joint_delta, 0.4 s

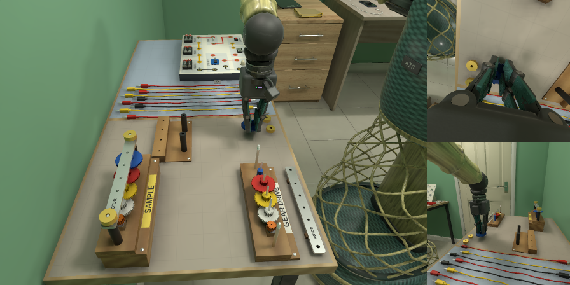R joints 110 30 65 119 -81 -69 1, 603 -8 50, 0 1 -100, 99 -13 0, 14. Torso joints 551. Camera 817 576 499, -14 -75 -65, -98 18 1

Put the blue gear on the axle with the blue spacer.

R519427548437563467505486
